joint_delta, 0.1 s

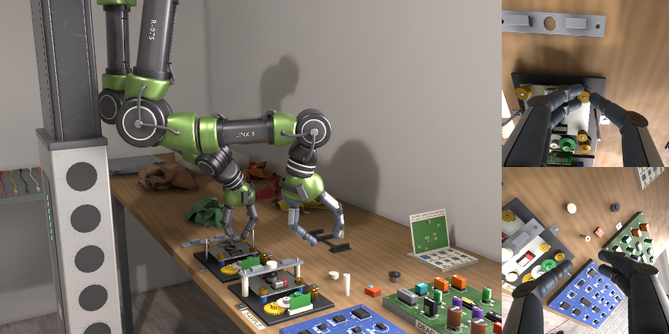R joints 31 -19 112 2 -109 2, 329 -364 948, 35 -20 -91, 76 -51 41, 37, tips 0 -28 145, 12 27 146, -12 26 146. L joints -58 -11 87 -38 -57 -109, 297 -23 843, -2 1 -100, 100 -5 -2, 9, tips 0 14 144, 12 -11 146, -12 -12 146. Torso joints 826. Base. Camera -282 -1184 1330, 46 86 -22, 88 -47 -2

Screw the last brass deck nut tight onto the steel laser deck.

R500499501500500500499t500500500i500500500m500501500 L552464530659682138491t500490496i500509497m500507498 B500500500
